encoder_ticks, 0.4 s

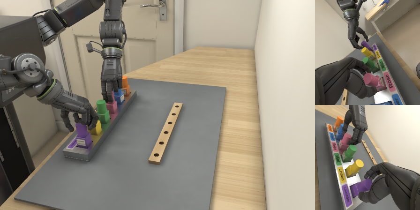R joints 128 61 -124 137 77 -51 47, 417 -151 93, -2 -2 -100, 84 55 -2, 34, tips 12 16 104, 20 63 105, 5 63 105, -8 34 51, -18 34 46. L joints 124 37 -122 121 111 -33 -4, 421 29 92, 0 2 -100, -27 96 2, 34, tips 13 -16 104, 20 -64 105, 5 -62 105, -9 -34 51, -18 -33 46. Torso joints 575. Base. Camera 786 -661 499, -25 83 -51, 96 27 -3
3510,2745,637,3602,2920,1470,2583,34,12,16,104,20,63,105,5,63,105,-8,34,51,-18,34,46,3463,2470,655,3421,3309,1675,2008,34,13,-16,104,20,-64,105,5,-62,105,-9,-34,51,-18,-33,46,575,0,0,2048

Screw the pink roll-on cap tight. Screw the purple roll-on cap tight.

3379,2757,744,3421,3403,1468,1681,34,12,15,104,19,62,105,6,63,105,-8,34,55,-17,33,49,3567,2366,608,3545,2837,1535,3010,34,13,-15,104,20,-63,105,5,-63,105,-8,-33,54,-18,-33,49,575,0,0,2048
